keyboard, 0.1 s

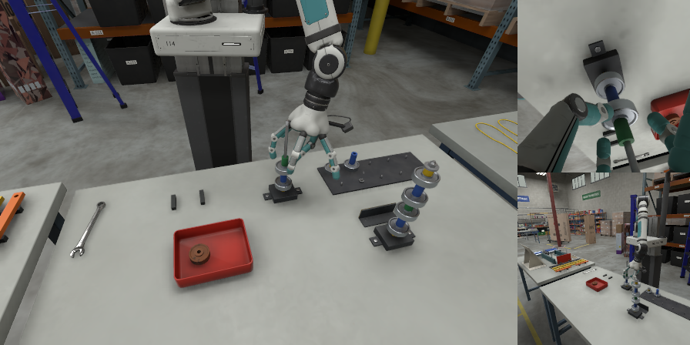R 95 459 563, -24 96 -16, -80 -29 -52, 67, tips 0 3 139, 110 -36 130, 36 49 147, -36 49 147, -111 -36 129. Base. Camera 575, -1 67 74, 100 1 0

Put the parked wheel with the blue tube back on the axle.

> d14 r8 w9 x1
